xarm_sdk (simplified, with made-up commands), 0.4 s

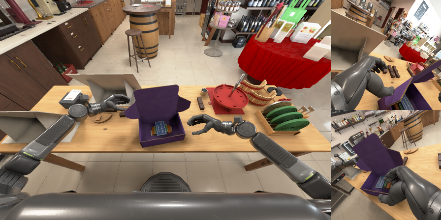R 342 -135 972, -24 88 -42, 97 26 -2, 45, tips 15 17 124, 21 77 126, 4 77 126, -12 77 121, -28 79 109. L 482 220 992, 4 -92 -40, -100 -5 0, 59, tips 15 -10 124, 21 -84 125, 4 -84 125, -13 -84 122, -27 -87 109. Base. Head 0 52. Camera 67 0 1464, 62 0 -78, 0 -100 0
right.set_servo_cartesian([342.3, -134.6, 972.3, -177.3, -65.4, 102.4])
right.set_gripper_position(398)
right.move_thumb(14.6, 16.9, 124.5)
right.move_index(21.1, 76.9, 125.6)
right.move_middle(4.3, 76.7, 125.5)
right.move_ring(-12.4, 77.4, 121.3)
right.move_little(-27.6, 79.1, 109.2)
left.set_servo_cartesian([482.3, 219.8, 992.0, -179.8, -66.4, -87.5])
left.set_gripper_position(525)
left.move_thumb(15.3, -9.7, 124.0)
left.move_index(21.1, -84.0, 125.0)
left.move_middle(4.4, -84.0, 124.8)
left.move_ring(-12.6, -84.3, 121.8)
left.move_little(-27.3, -86.6, 109.5)
base.move(0.0, 0.0, 0.0)
head.move(0.0, 51.6)

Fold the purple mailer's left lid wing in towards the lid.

right.set_servo_cartesian([314.3, -63.8, 950.4, -180.3, -71.1, 114.9])
right.set_gripper_position(399)
right.move_thumb(14.7, 16.3, 124.5)
right.move_ring(-12.9, 77.8, 121.8)
right.move_little(-27.6, 78.7, 109.7)
left.set_servo_cartesian([484.4, 216.3, 992.0, -179.7, -66.2, -87.3])
left.set_gripper_position(526)
left.move_thumb(15.3, -10.0, 124.0)
left.move_index(21.0, -84.2, 125.0)
left.move_middle(4.4, -83.7, 124.8)
left.move_ring(-12.6, -84.1, 121.7)
base.move(-0.1, -0.1, 0.0)
